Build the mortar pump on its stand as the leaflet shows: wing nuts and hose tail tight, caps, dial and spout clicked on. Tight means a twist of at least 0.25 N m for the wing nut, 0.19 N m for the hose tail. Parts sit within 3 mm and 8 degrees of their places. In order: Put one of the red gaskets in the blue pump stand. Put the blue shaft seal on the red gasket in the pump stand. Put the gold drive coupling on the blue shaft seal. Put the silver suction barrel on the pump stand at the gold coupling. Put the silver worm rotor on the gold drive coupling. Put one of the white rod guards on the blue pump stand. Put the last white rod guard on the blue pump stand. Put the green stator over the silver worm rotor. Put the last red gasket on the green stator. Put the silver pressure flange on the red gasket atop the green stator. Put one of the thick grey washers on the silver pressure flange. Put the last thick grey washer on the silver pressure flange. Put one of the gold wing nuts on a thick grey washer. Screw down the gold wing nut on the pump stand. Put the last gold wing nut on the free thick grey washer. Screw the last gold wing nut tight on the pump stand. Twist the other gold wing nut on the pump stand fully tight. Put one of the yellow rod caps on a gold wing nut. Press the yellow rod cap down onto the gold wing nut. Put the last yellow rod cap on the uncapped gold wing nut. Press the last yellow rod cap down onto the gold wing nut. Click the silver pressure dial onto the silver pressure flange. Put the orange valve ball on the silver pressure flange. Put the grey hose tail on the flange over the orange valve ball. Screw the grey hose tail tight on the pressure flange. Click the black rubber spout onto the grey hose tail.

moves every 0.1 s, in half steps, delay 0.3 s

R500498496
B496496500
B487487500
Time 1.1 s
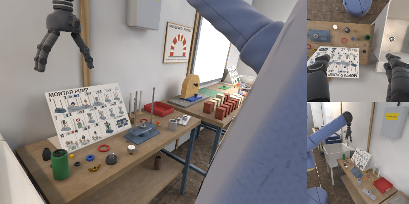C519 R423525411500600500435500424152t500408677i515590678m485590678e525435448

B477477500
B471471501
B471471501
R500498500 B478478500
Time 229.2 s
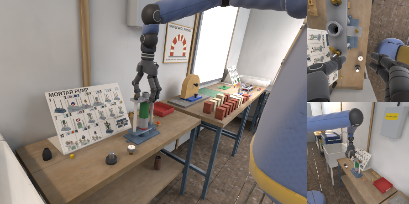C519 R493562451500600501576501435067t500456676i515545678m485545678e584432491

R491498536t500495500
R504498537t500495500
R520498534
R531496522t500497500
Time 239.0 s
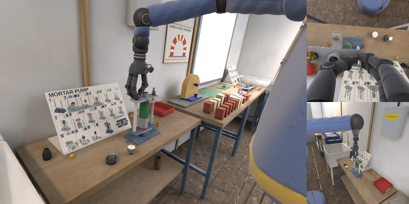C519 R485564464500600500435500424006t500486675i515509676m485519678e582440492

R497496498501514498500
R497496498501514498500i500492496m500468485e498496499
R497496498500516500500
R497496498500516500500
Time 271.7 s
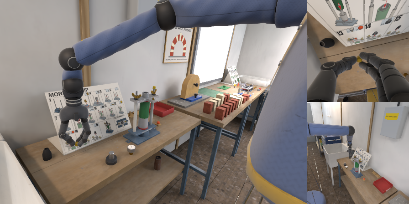C519 R423611419499600501584501554005t500486677i515513678m485513678e512469451

R579412556499488497500
R579410556499488497500
R579410556499486497500
R579410556499486497500
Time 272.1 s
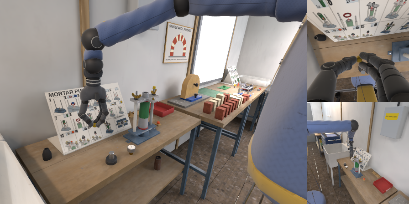C519 R441589432499600501578501563005t500486677i515513678m485513678e528452466

R579408556499488497500e588432536
R579410556499488497500e589432530
R579410556499486497500
R580412557499486497500
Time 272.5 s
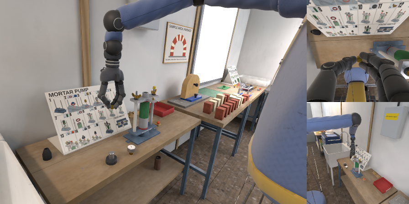C519 R458570445499600500572501570005t500486677i515513678m485513678e548437478

R577422555499488497500
R571436549499488497500
R545480530
R514522508
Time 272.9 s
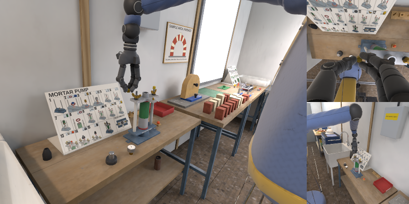C519 R475552457499600500565501576005t500486677i515513678m485513678e569423484

R500534500
R497518498
R502506497
hold
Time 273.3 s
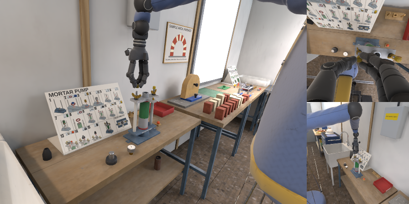C519 R483550463500600500561501579005t500486677i515513678m485513678e580421487

hold
hold
hold
hold
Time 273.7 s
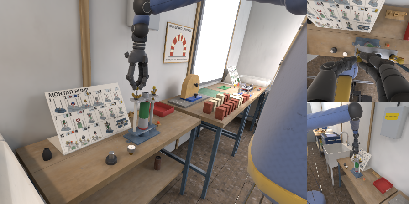C519 R484552463500600500562500579005t500486677i515513678m485513678e580422488

R498498495
hold
hold
hold
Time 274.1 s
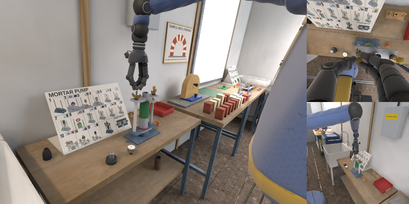C519 R483552463500600500562500579005t500486677i515513678m485513678e580422488

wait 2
R501500498
R501504498
R499506497e497502501
R499506497
R499506497
